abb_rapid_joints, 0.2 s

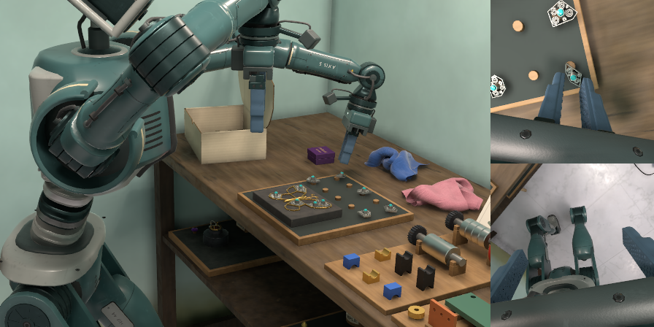R joints 139 41 -100 113 -47 97 -109, 323 -141 1171, 0 0 -100, 0 -100 0, 110. L joints 95 45 -116 47 -65 92 0, 522 433 893, -26 -13 -96, -5 99 -12, 19. Torso joints 369. Base. Camera 354 -1452 1567, -4 94 -35, 100 4 1
T_ROB_R: MoveAbsJ [139.4,40.9,-100.2,112.9,-47.3,96.9,-108.8], vmax, fine, tool0;
T_ROB_R: g_MoveTo 110.0;
T_ROB_L: MoveAbsJ [95.1,44.8,-116.0,46.6,-64.6,91.6,0.3], vmax, fine, tool0;
T_ROB_L: g_MoveTo 19.1;
Set_torso [369.1];
Set_base [0.0,0.0,0.0];

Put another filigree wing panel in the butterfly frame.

T_ROB_L: MoveAbsJ [94.2,43.7,-116.1,44.3,-64.5,91.8,0.4], vmax, fine, tool0;
Set_base [0.0,-0.1,0.0];
